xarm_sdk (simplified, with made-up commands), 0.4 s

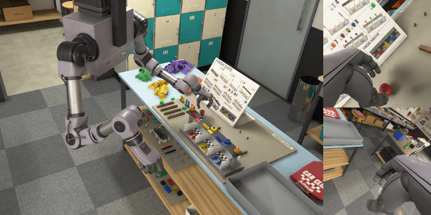R 480 -330 324, 0 0 -100, 100 0 0, 43, tips 15 18 124, 23 76 125, 5 76 125, -11 40 65, -27 38 59. L 353 523 87, 0 0 -100, -71 -70 0, 46, tips 15 -16 124, 23 -77 125, 5 -77 125, -11 -40 66, -27 -38 59. Base. Camera 918 -1062 1203, -40 72 -57, 86 51 4
right.set_servo_cartesian([480.4, -330.2, 324.2, -179.8, 0.0, 89.9])
right.set_gripper_position(377)
right.move_thumb(14.8, 18.3, 124.5)
right.move_index(23.1, 75.8, 125.3)
right.move_middle(5.0, 75.8, 124.9)
right.move_ring(-11.3, 40.1, 65.5)
right.move_little(-27.1, 37.7, 59.1)
left.set_servo_cartesian([352.9, 523.3, 86.8, -180.0, 0.1, -45.2])
left.set_gripper_position(406)
left.move_thumb(15.3, -16.2, 124.1)
left.move_index(23.2, -76.9, 124.8)
left.move_middle(5.0, -77.2, 125.0)
left.move_ring(-11.3, -39.8, 65.9)
left.move_little(-27.1, -37.8, 59.1)
base.move(0.0, 0.0, 0.0)

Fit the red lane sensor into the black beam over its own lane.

right.set_servo_cartesian([480.8, -330.6, 324.2, -179.9, 0.1, 89.9])
right.set_gripper_position(375)
right.move_thumb(14.5, 18.0, 124.5)
right.move_index(23.1, 76.3, 125.3)
right.move_middle(5.0, 76.2, 124.9)
right.move_ring(-11.5, 39.6, 65.3)
right.move_little(-27.1, 37.7, 59.2)
left.set_servo_cartesian([346.6, 528.5, 78.9, -179.9, 0.0, -44.7])
left.set_gripper_position(405)
left.move_thumb(15.4, -15.9, 124.1)
left.move_index(23.4, -76.6, 125.2)
left.move_middle(5.0, -77.4, 125.0)
left.move_ring(-11.4, -39.7, 66.0)
left.move_little(-27.2, -37.9, 58.9)
